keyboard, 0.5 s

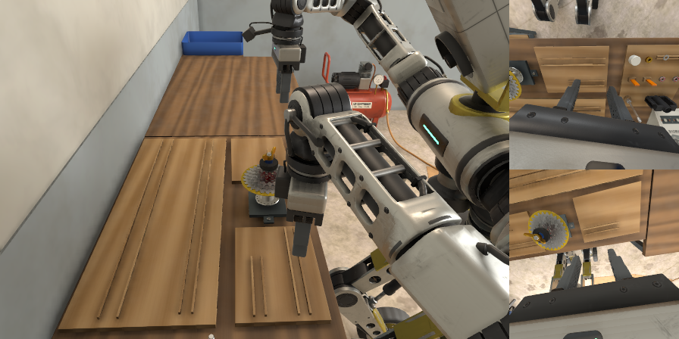R 72 318 794, -1 100 0, -10 0 100, 50. L 78 382 381, -1 100 0, -19 0 -98, 50. Base. Camera 554, 1 57 82, 100 -1 0

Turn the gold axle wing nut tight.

R> d3 f3 w14
